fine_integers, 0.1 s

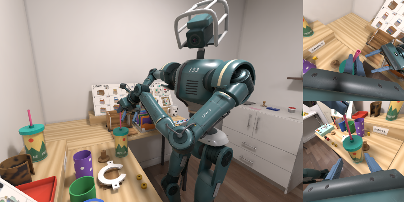R 337 -274 180, 54 65 -53, 76 -65 -1, 66. L 408 -197 275, 35 -69 -63, -89 -46 0, 7. Base. Camera 599 570 517, -44 -87 -23, -89 45 2
33741,-27376,18003,-22107,-10163,-12196,6624,40811,-19671,27517,21254,-12976,10100,694,0,0,0

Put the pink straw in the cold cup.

33738,-27373,18003,-22106,-10161,-12196,6624,40812,-19670,24217,21245,-12963,10088,683,5,1,2
